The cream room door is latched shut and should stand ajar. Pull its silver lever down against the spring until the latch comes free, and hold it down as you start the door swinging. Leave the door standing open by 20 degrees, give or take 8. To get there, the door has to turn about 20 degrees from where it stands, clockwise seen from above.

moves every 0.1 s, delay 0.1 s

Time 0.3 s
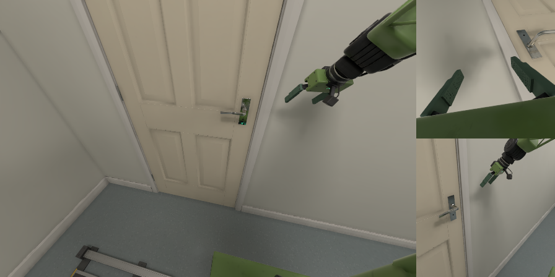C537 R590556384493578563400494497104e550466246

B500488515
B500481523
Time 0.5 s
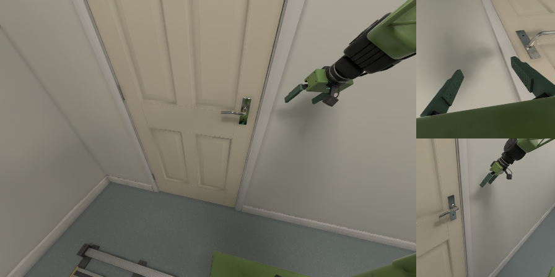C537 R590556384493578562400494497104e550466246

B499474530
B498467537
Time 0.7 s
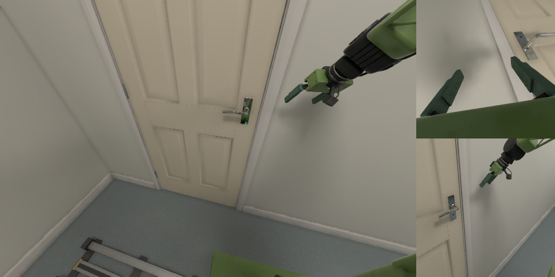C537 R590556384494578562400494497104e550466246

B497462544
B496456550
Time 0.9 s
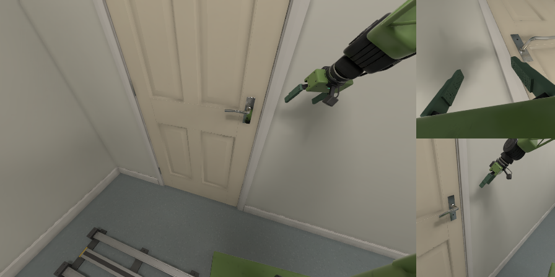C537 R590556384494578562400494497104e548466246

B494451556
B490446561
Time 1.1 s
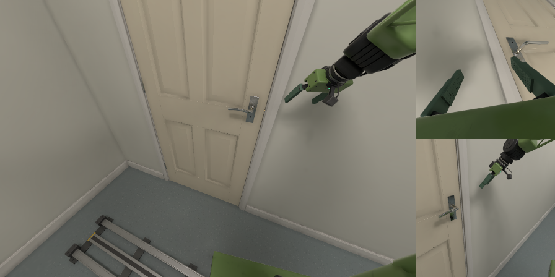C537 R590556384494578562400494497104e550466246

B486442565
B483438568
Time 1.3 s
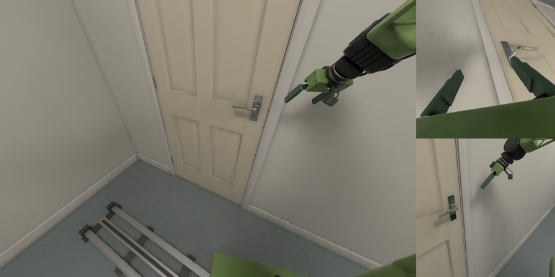C537 R590556384494578562400494497104e550466246

B479436570
B474436573
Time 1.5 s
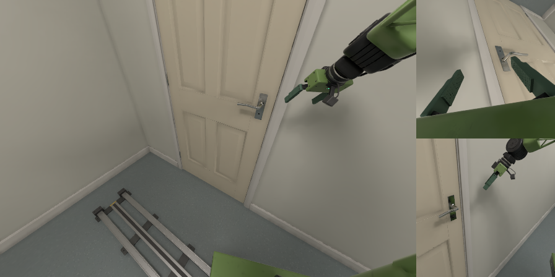C537 R590556384494578562400494497104e547466248

B471436574
B467436575
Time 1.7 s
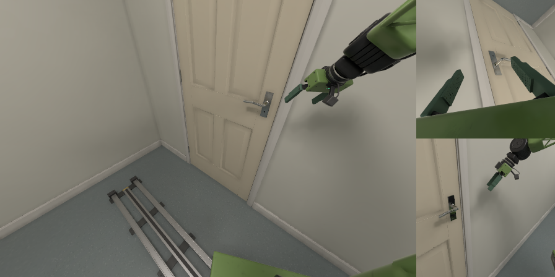C537 R590556384494578562400494497104e548466248

B463439574
B461442573
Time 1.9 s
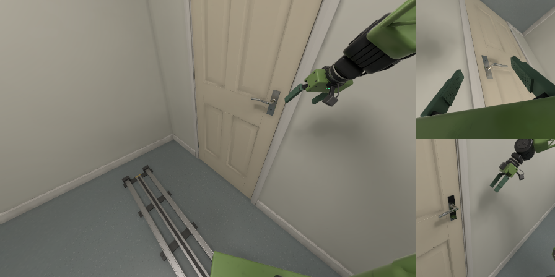C537 R590556384494578562400494497104e550466246

B459447571
B458452569
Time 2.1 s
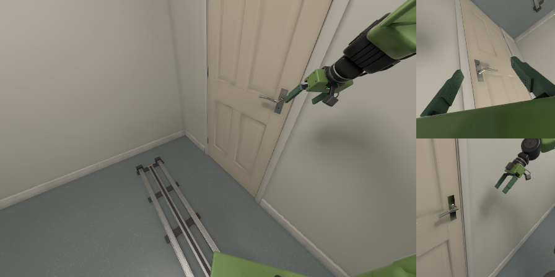C537 R590556384494578562400494497104e548466249

B459457565
B459462560
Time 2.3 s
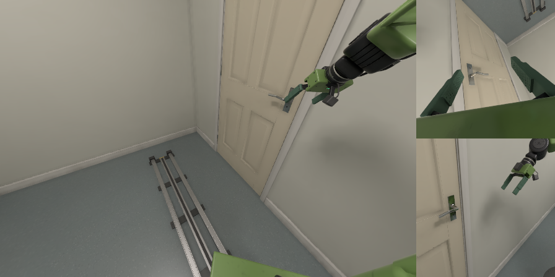C537 R590556384494578562400494497104e549466249

B461468555
B465473550
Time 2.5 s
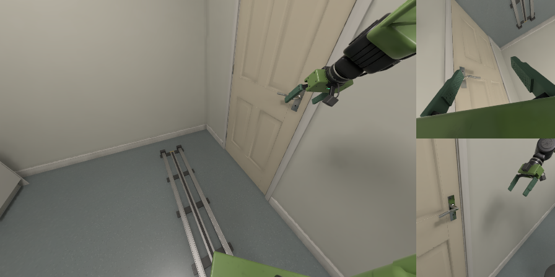C537 R590556384494578562400494497104e549466249

B469477545
B473482538
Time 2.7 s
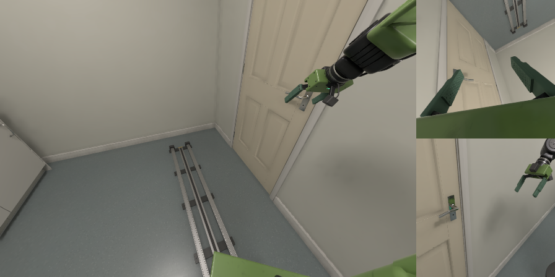C537 R590556384494578562400494497104e550466248

B478487531
B483490524
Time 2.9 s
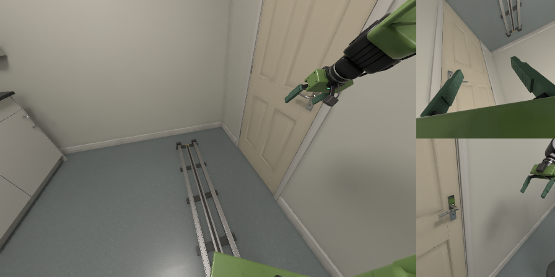C537 R590556384494578563400494497104e550466247

B488493516
B494497508
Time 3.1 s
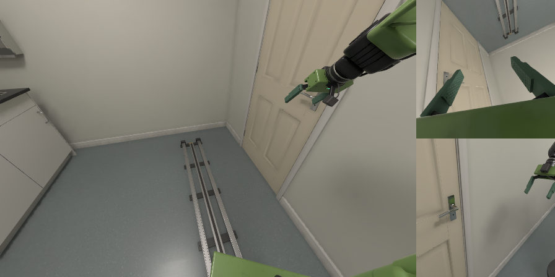C537 R590556384494578563400494497104e550466247

hold
hold
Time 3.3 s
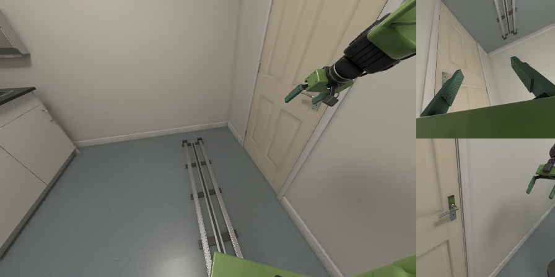C537 R590556384493578563400494497104e550466246

hold
hold
R503498509499493495460
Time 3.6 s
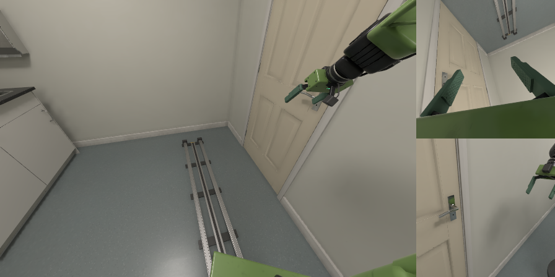C537 R590556384493578563400494497104e550466246

R508496520498485488460
R513495533497475481460
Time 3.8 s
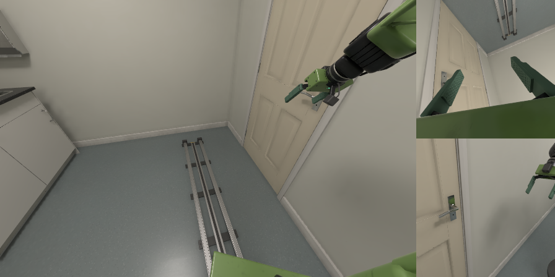C537 R591556387493579561401499490095e552466251

R516492541497466475460
R520494546496462473470
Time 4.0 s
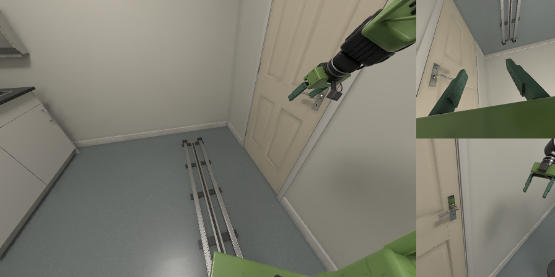C537 R593555392493581559404510475075e554466255

R521495545496462473500
R522497544495462474500
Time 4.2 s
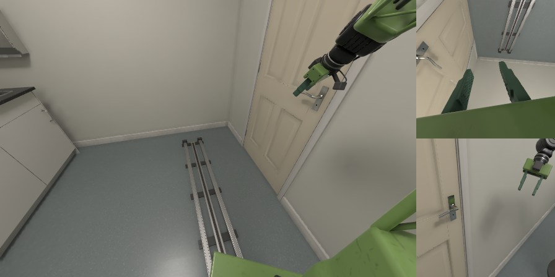C537 R597553402494584554419527449047e558467266

R522499544495462475500
R523501543494462476500
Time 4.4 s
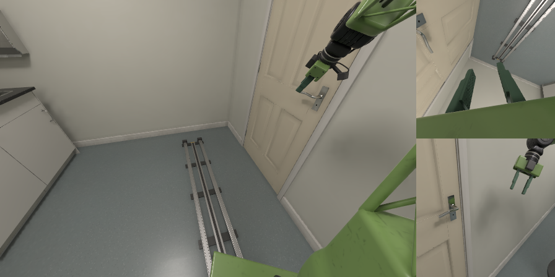C537 R603552414496588548451540423045e565470282

R524502542494462476500
R525504542493462476500
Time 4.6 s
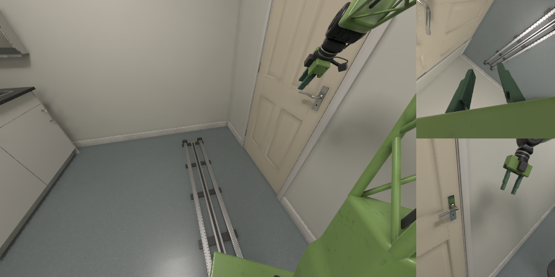C537 R607552421498590544475542413045e567472288

R525506540492463477500
R526507539491463478500
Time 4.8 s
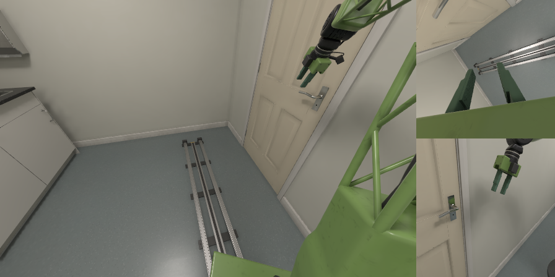C537 R614553433504592538517537409045e572477305

R527508539490463479500
R527510538489463479500
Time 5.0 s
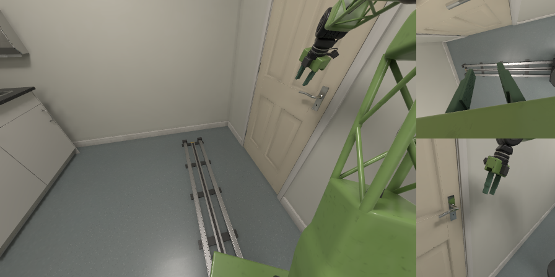C537 R618555439508594534540529413045e574479310

R528512537488463480500
R528513536487464481500
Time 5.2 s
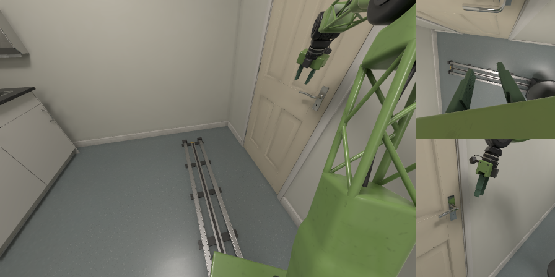C537 R624557447513595529566513426045e577485321

R528515535486464481500
R527516532484465482500
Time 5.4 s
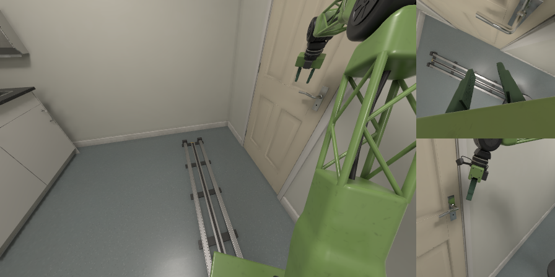C537 R630559455519595524585496447045e580491331

R528517530484466483500
R527520528484469485500
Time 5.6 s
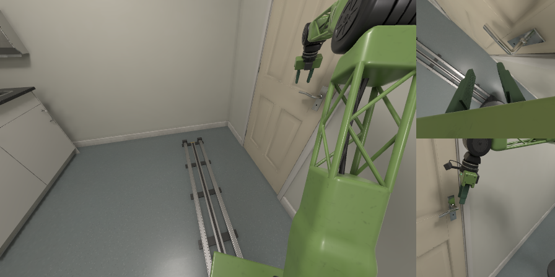C537 R638564464528594517595475479045e584501346

R525520524486474487500
R522524520489481490500
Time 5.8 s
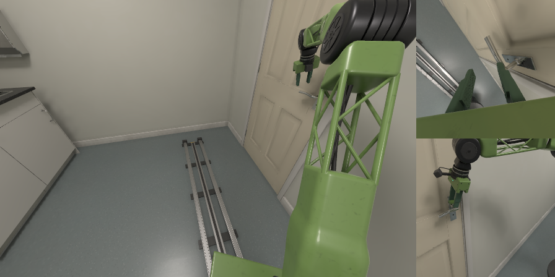C537 R644568470535593513593464504045e586507354

R519525514493488493500
R516527509496494497500
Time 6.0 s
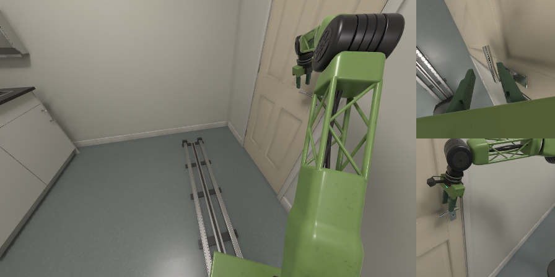C537 R647572473538592511590460517045e587509356

R513527505
R511525502
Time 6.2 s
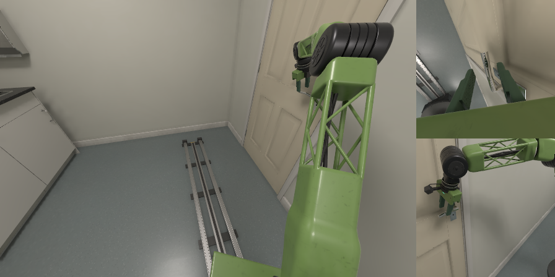C537 R652579476540591510588459523045e589514361

R509519502
R507514501
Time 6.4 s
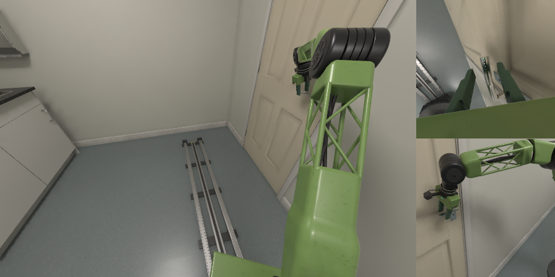C537 R654584476540591510588459523045e591515362

R504511501
hold
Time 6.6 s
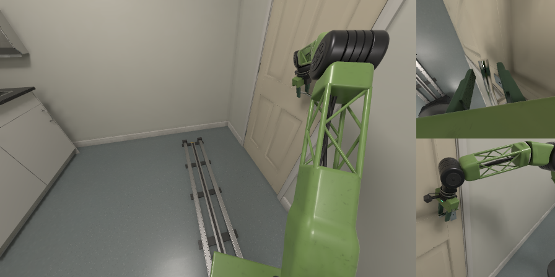C537 R655587476540591510588459523045e591515362

hold
R500500500
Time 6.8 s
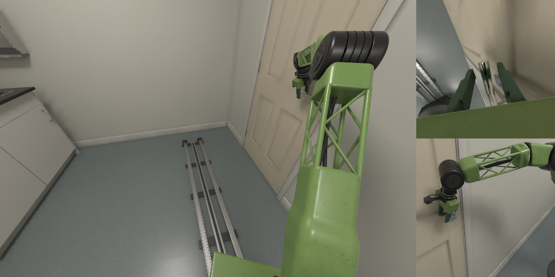C537 R655588476540591510588459523045e591516362

hold
R500500500500500500460
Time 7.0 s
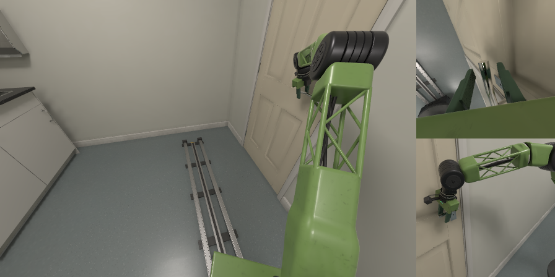C537 R656588476540591510588459523045e591516362

R501499501500500500460
R503499501499500500460
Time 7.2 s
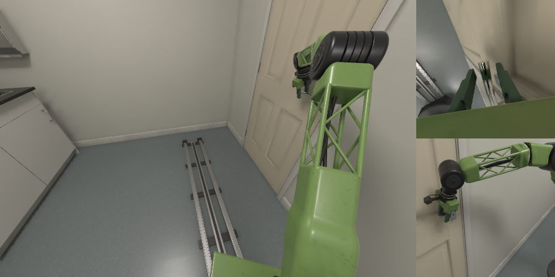C537 R656588477540591510588459523029e592516362

R503503499495500498470
R502508497490500497500
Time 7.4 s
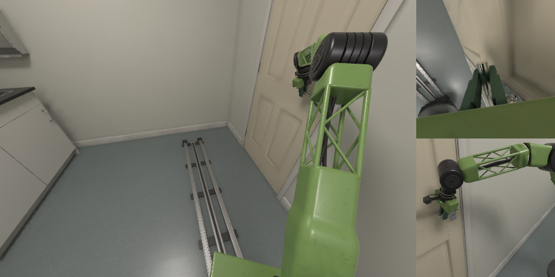C537 R656588476541591508588458524016e592517364

R502513495485499497500
R502515493482499496500
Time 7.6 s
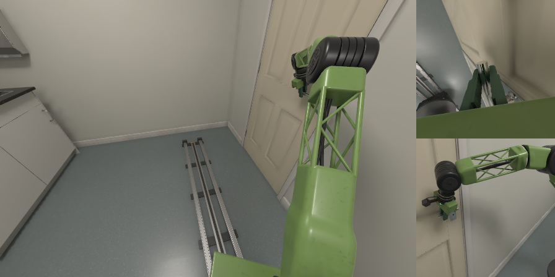C537 R656590475544590498587459528016e592521368

R503516492481499495500
R503515491481498496500
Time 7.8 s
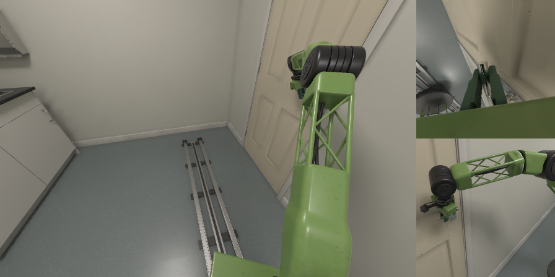C537 R657593474547587486585459532016e592527373

R503515490481498497500
R503514488480498496500
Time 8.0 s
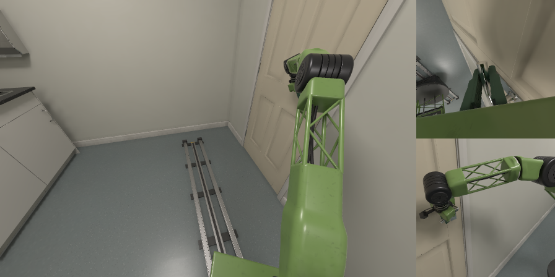C537 R657595472550583475584461537016e591532378

R504514487480498496500
R504512487481498497500
